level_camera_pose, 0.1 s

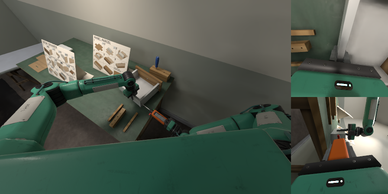R 77 614 263, -77 1 64, -13 -98 -13, 42. L -96 627 424, 2 100 3, 67 -4 74, 15. Base. Head -6 55. Camera 671, 0 83 56, 100 0 0
R519654316423501564487402487042 L476657356502600503567496574015 B500500500 E500500

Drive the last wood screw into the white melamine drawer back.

R518653318424501565488402487032 L477657355503600503567496574000
